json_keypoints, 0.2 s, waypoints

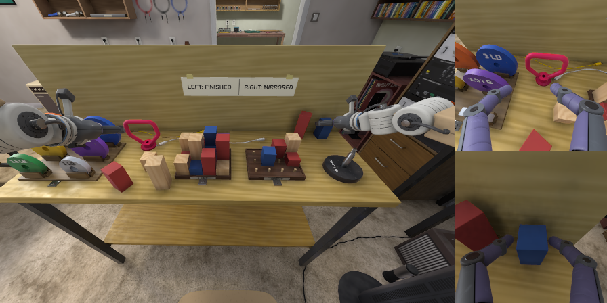R 697 -416 72, 83 7 -55, 8 -100 0, 55, tips 0 -36 146, 0 36 147. L 506 353 159, 81 14 -57, 17 -98 0, 60, tips 0 39 146, 0 -38 147. Base. Head 0 41. Camera 121 0 423, 75 0 -66, 0 -100 0
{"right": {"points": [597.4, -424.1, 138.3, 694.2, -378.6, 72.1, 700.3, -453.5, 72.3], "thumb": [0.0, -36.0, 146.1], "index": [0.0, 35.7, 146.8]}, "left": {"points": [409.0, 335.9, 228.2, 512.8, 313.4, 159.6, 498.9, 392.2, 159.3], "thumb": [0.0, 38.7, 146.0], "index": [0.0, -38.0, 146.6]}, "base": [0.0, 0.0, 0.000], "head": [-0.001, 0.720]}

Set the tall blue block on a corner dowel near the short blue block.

{"right": {"points": [597.4, -424.0, 138.4, 694.9, -387.4, 72.2, 699.6, -444.5, 72.4], "thumb": [0.0, -28.8, 145.6], "index": [0.0, 27.9, 146.3]}, "left": {"points": [409.1, 335.8, 228.1, 512.9, 313.0, 159.5, 498.9, 392.3, 159.2], "thumb": [0.0, 38.4, 145.9], "index": [0.0, -38.3, 146.6]}, "base": [0.0, 0.1, 0.000]}
